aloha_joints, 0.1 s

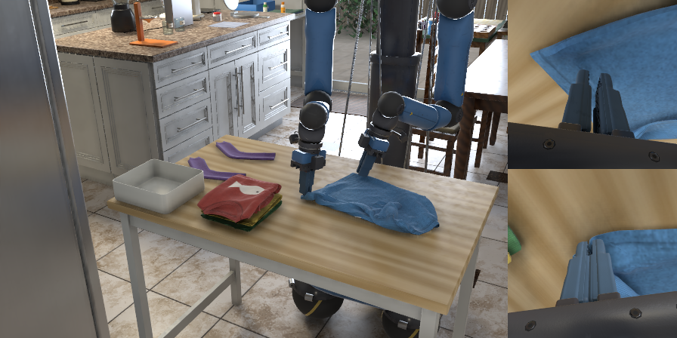R joints -19 16 92 -5 -103 -48, 528 -79 807, 11 -5 -99, -91 40 -12, 4. L joints -23 -10 124 12 -100 -29, 368 44 823, 14 -28 -95, 83 55 -5, 10. Torso joints 638. Base. Camera 1814 457 1505, -80 -44 -41, -47 88 -3
[-0.400, -0.171, 2.165, 0.212, -1.746, -0.511, 0.11, -0.334, 0.279, 1.614, -0.084, -1.803, -0.839, 0.04, 0.638, 0.000, 0.000, 0.000]

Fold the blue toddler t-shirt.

[-0.361, -0.178, 2.198, 0.190, -1.750, -0.451, 0.16, -0.361, 0.241, 1.675, -0.129, -1.780, -0.825, 0.05, 0.638, 0.000, 0.000, 0.000]
